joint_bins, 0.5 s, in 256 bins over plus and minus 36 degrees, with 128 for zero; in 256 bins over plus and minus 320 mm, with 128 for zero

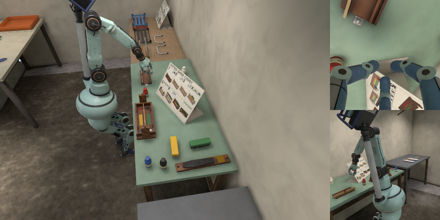R joints 8 -6 136 2 19 12, 367 -59 169, 37 -7 -93, 86 -36 37, 22, tips 0 -19 147, 16 9 146, -17 10 146. Torso joints 226. Base. Camera -166 -1317 1139, 32 61 -73, 88 -48 -1

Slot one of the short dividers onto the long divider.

55 139 117 83 131 235 40 128 128 128 128 128 128 128 128 128 128 128 128 128
